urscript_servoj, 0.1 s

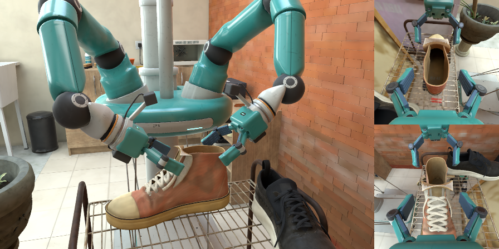R joints 9 59 80 41 60 49, 555 -62 802, -8 82 -56, 100 10 0, 96. L joints 5 54 95 54 44 45, 547 27 807, 7 -81 -58, -100 -9 0, 96. Torso joints 492. Camera 1148 -162 1057, -94 21 -28, 22 98 -1
servoj([0.1535, 1.0380, 1.3945, 0.7107, 1.0424, 0.8626]) # right
rq_move(0) # right
servoj([0.0854, 0.9415, 1.6522, 0.9474, 0.7701, 0.7853]) # left
rq_move(0) # left
set_torso([0.492])

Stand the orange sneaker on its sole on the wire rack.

servoj([0.1712, 0.9608, 1.3858, 0.6725, 1.1170, 0.9140]) # right
servoj([0.1078, 0.8432, 1.6723, 0.8744, 0.8279, 0.8631]) # left
